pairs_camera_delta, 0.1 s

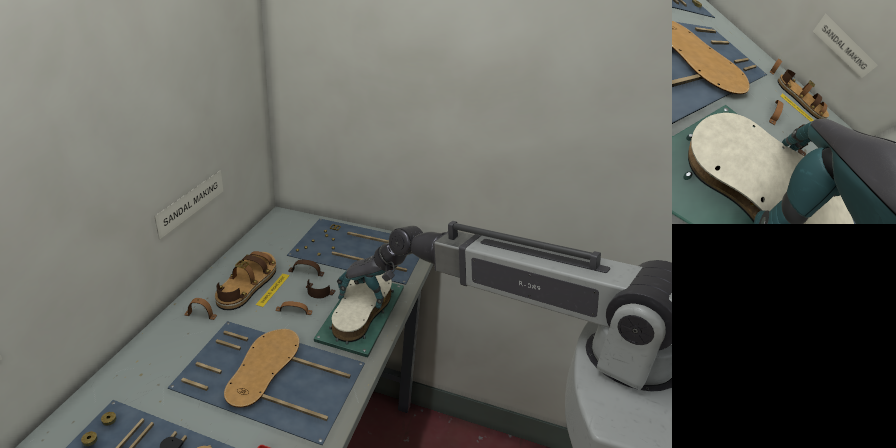R 62 198 1433, 0 86 50, -92 -20 34, 88, tips 15 -5 122, 24 97 121, 6 100 122, -8 29 64, -17 31 56. Base. Camera 1758, 0 -86 -51

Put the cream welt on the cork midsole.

position x=+0 y=+8 z=+4 rotation rx=-0.9 ry=-0.2 rz=+0.4 grip=-15 thumb thumb_x=+0 thumb_y=+22 thumb_z=+0 index index_x=+0 index_y=-11 index_z=+2 middle middle_x=-1 middle_y=-15 middle_z=+0 ring ring_x=+0 ring_y=+0 ring_z=-1 little little_x=+0 little_y=+0 little_z=+0
